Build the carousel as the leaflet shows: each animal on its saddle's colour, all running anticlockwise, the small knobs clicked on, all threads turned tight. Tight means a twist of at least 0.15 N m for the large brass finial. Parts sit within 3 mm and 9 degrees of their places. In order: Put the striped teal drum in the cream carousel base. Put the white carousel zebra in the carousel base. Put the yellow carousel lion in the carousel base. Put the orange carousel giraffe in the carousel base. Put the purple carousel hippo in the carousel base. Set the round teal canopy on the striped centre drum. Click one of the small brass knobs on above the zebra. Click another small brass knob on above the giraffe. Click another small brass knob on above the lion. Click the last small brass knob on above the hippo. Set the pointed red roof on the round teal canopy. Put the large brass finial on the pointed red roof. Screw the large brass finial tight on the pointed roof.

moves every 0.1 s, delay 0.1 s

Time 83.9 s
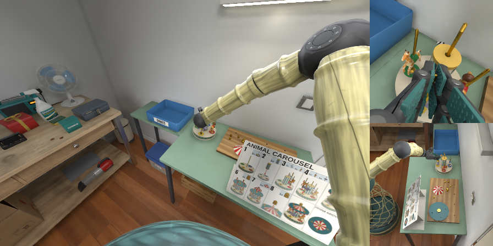C538 R532635427518561577597500477005e580511327

R500504500
R500504500
R500504499
hold
hold
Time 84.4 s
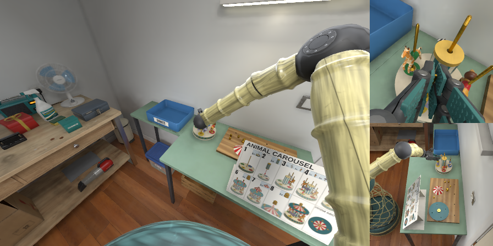C538 R532638427518561577597500477005e580513328

hold
R500500500500500500516
hold
hold
R500499500
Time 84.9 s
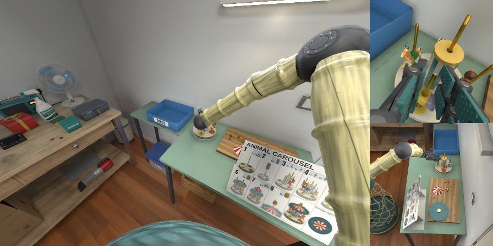C538 R532638427518561577597500477022e580513328

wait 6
R499500500
hold
hold
hold
R498494493
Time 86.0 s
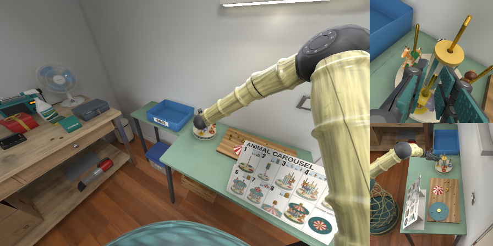C538 R532638427518561577597500477022e580513328

R496488485500501500500
R497483478500505500500
R499482475499509500534e489478488
R505483474498513500500
R513483473498517500500
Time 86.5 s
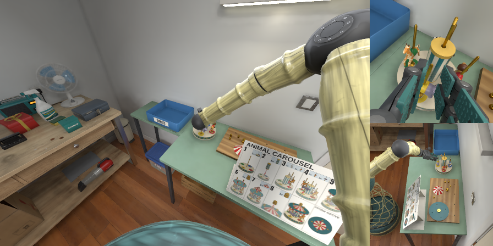C538 R531630418525561575595500469032e577503322

R522486474498519501500
R529490477498519501500
R533492479498518500500
R535493480498519500500e506490491
R536494481498519501500e507492492
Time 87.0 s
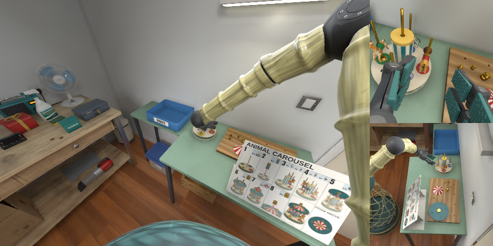C538 R543624406544564563582500442056e578498318

R538495481498519501500
R539496481498519501500
R539496481499519501500
R539495481499519501500
R539494481499519501500
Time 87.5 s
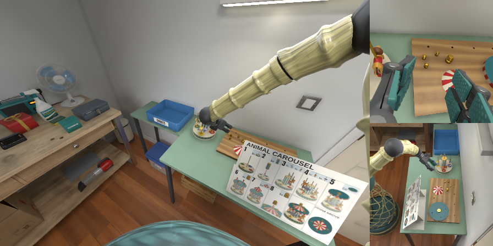C538 R565622394562567541555500417056e587494312

R539494481498519501500
R539495480499519501500
R539495480499519502500
R539495480499519502500
R542497480499519501500
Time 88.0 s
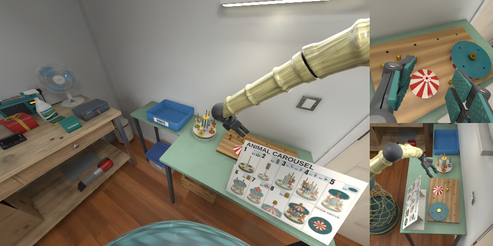C538 R583619384570569520528500404056e596493307

R543500480499519501500
R544507481500517501500
R545514482500515501500
R544521483500512501500
R543526485500510501500
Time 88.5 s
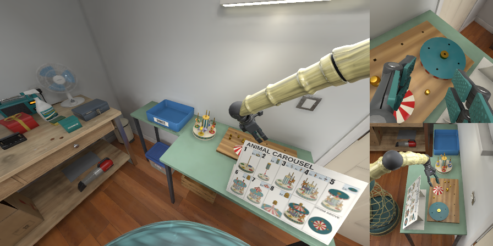C538 R607621374570571497496500400056e609495302

R541530486500508501500
R539532488500507500500
R537533489500505500500
R536534490500504500500
R534533490500504500500
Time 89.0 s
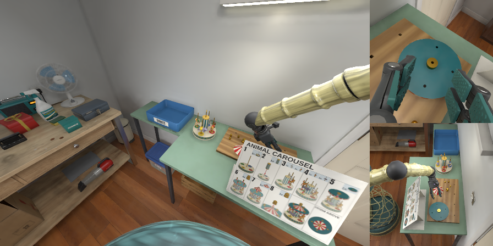C538 R628637366568572487481500402056e621505302

R531531492500503500500
R523525494501502501500
R515517496501501500500
R507508498
hold
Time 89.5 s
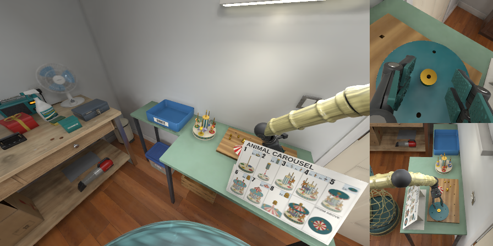C538 R643652362567573483476500403056e628515303

hold
hold
R504504498
R509509497500500501500
R513513497
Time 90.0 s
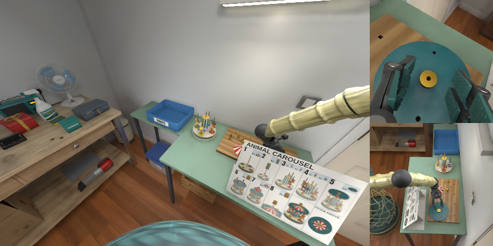C538 R644654362567572484476500403056e629516303

R514514497
R510512497
R506507499
R503502499
hold
